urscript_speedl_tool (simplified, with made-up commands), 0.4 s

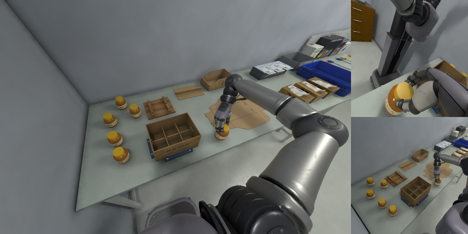R 224 445 313, 23 94 -25, -73 0 -69, 34, tips 12 14 104, 20 61 106, 5 61 105, -8 34 51. Base. Camera 1355, 0 76 65, 100 0 0

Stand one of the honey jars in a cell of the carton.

speedl(in_tool([0.037, 0.047, -0.201, 0.08, -0.01, -0.24]), a=5)
rq_move(195)
set_thumb([0.002, 0.015, -0.007])
set_index([-0.001, -0.007, -0.004])
set_middle([-0.002, -0.009, -0.003])
set_ring([0.000, 0.002, -0.007])
set_base([0.000, 0.000, 0.000])
